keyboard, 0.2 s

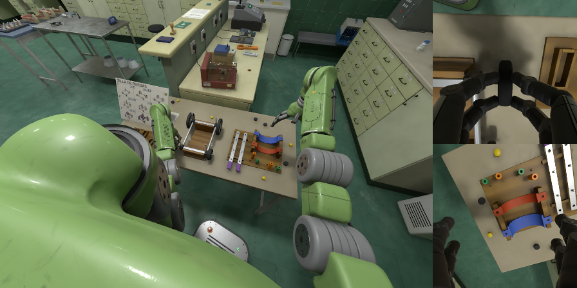R 345 528 447, 0 100 0, -82 0 57, 126, tips 18 -74 147, 18 74 147, -18 74 147, -18 -74 147. L -262 724 502, 0 100 0, -96 0 28, 12, tips 19 14 145, 18 -14 145, -18 -14 145, -18 14 145. Base. Head 30 55. Camera 798, 0 83 56, 100 0 0

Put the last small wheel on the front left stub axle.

L> d5 s1 x12
